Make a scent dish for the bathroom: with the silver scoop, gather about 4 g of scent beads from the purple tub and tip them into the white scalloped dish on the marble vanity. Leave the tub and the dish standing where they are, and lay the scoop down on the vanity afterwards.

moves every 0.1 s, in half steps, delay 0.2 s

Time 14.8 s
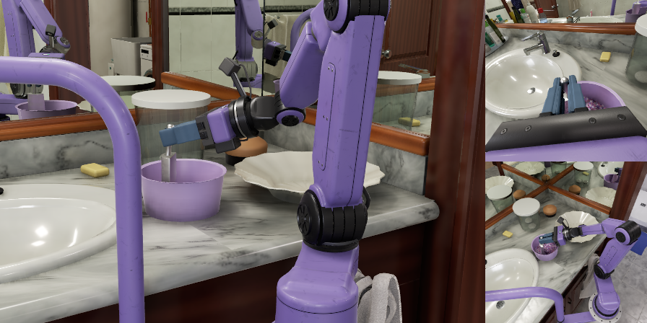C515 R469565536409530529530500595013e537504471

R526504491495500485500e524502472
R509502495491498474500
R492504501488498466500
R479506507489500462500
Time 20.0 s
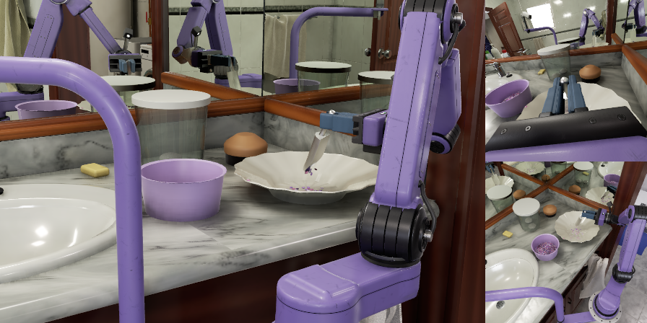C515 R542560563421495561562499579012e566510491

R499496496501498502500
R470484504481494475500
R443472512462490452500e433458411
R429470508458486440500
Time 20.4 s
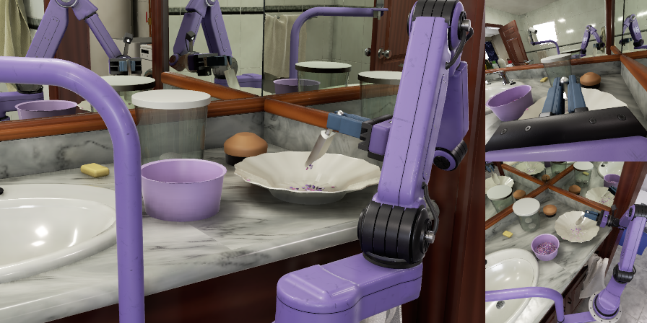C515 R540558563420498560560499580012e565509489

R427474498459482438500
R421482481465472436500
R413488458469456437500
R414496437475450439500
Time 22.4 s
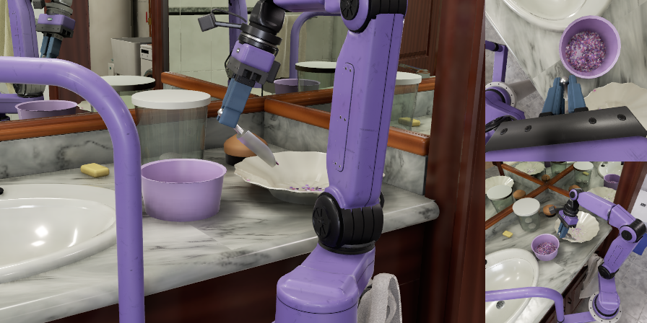C515 R491555528464593493484501599012e540504470

R462496511
R489498504501502502500
hold
hold
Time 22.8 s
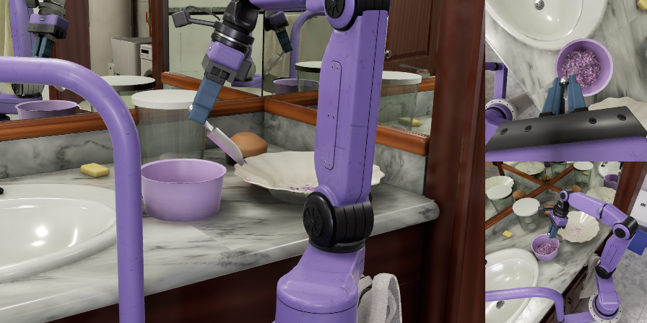C515 R482554530460592496489500599012e537504474

R491480518498510520500
R483458538497520539500
R480452547499528553500
R481458549503532563500
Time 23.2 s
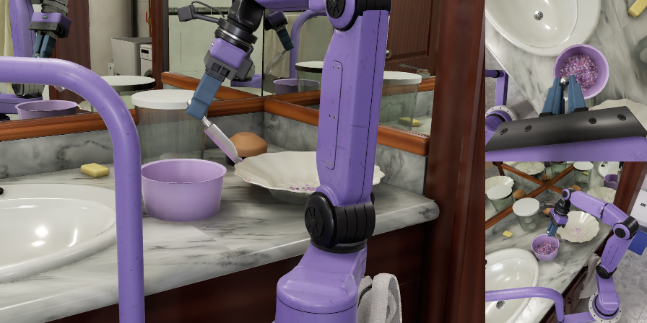C515 R480550534447585498496500600012e537504474

R483470542507532563500e530500477
R487482534510532560500
R490496525511528551500
R493504517509522539500
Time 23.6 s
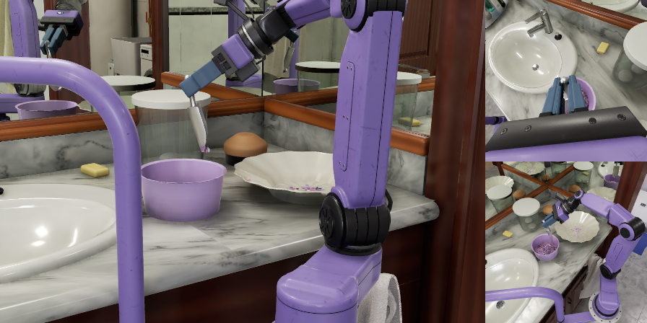C515 R476543544416551518521500598012e543504469

R498504507505512521500
hold
hold
R498498501
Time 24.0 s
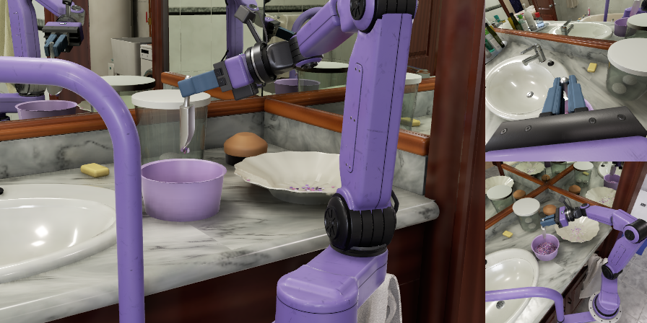C515 R476544546411534529531500595012e544504467

hold
hold
R501538497501500502500
R501576497501500504500
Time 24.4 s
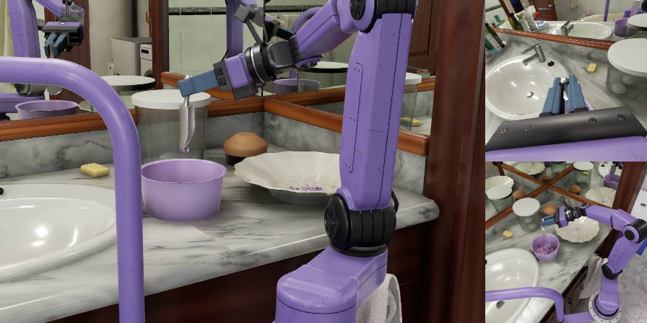C515 R475544546411534529531500595012e544504467

R504586499501500504500
R504580499501500502500
R509564497501500502500
R511546494499498498500
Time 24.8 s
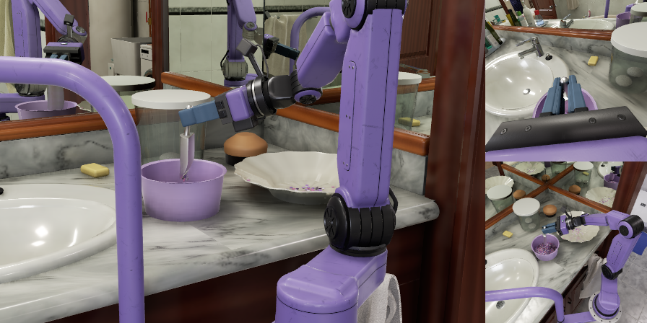C515 R476561546410531529531500595012e541504476

R494526502494498483500
R473510507491500469500
R467506509489500462500
R474508509486500458500
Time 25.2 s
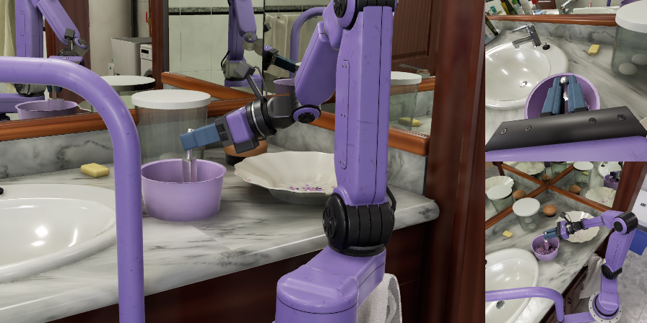C515 R474567546414542527530500595012e540504478

R475510509487500458500
R475512509488500460500
R475514509487502462500
R477516508487502462500
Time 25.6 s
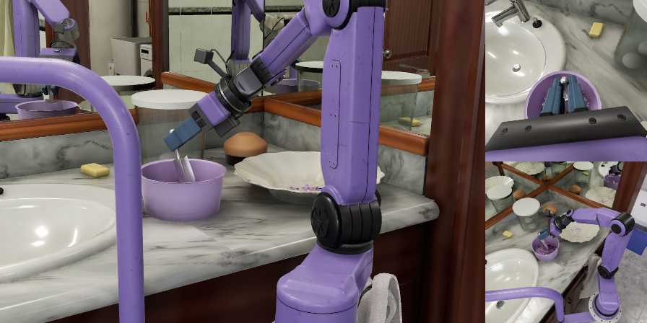C515 R468569548431569521529500596012e535504479

R475516507488500460500
R475516509487500456500
R477510508484500453500
R481502507484500453500
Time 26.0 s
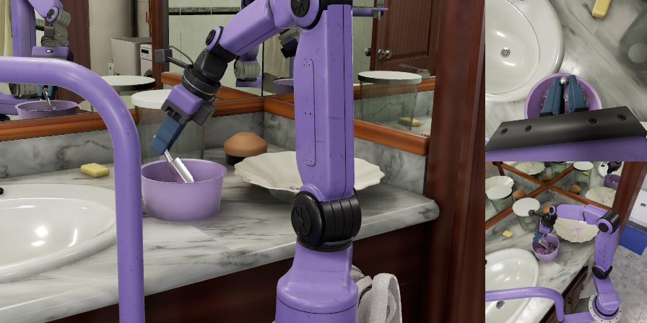C515 R463573550456589514530500595012e523505487

R483494506485502452500
R485484505487502451500
R489474504487500456500
R491468503487500462500
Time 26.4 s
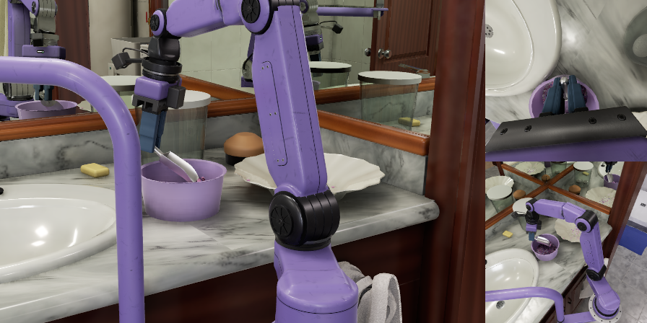C515 R459571551492600503531500595012e506508497

R494472502491500474500
R498486501495500487500
hold
hold
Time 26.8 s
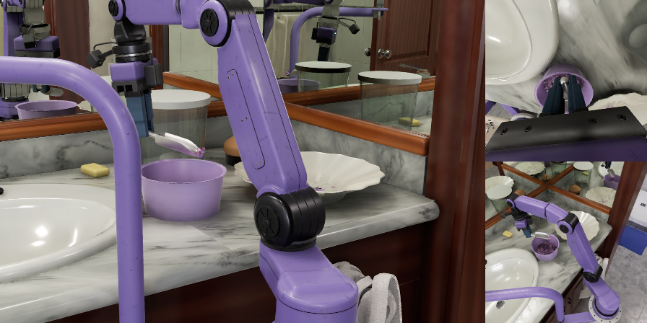C515 R457566552513599495531500595012e495513504

hold
hold
hold
R532500519501500502500
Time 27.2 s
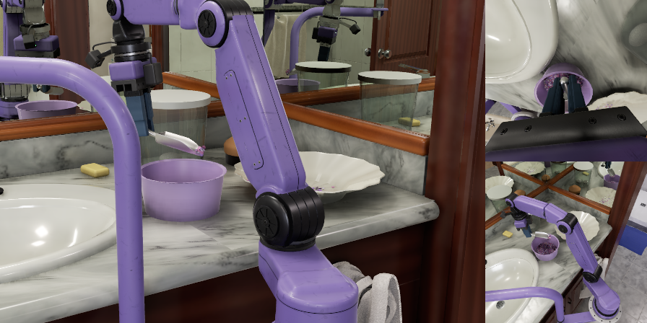C515 R457566552513599495531500595012e494513504

R566498538501502504500
R585496549503508509500
R589494549508512518500
R590492545517518536500
